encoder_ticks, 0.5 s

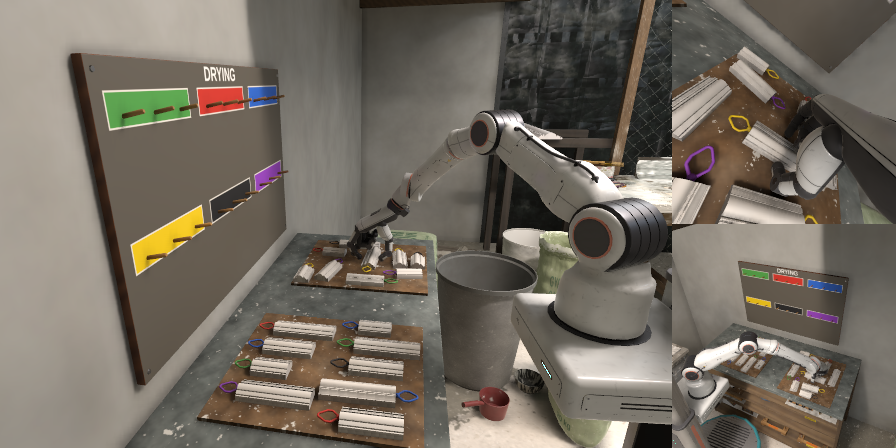R joints 63 60 67 36 49 -102, 503 -602 797, 0 1 -100, 99 -14 0, 35, tips 22 28 163, 22 106 164, 9 62 106, -14 57 94, -30 55 85. Torso joints 534. Base. Camera 490 741 1382, 9 -94 -32, -100 -9 -1
2765,2725,2807,2453,2600,891,35,22,28,163,22,106,164,9,62,106,-14,57,94,-30,55,85,534,0,0,2048

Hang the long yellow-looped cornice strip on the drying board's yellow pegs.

2766,2728,2807,2458,2598,887,19,24,40,155,24,93,157,9,62,106,-14,57,94,-30,56,85,534,0,0,2048
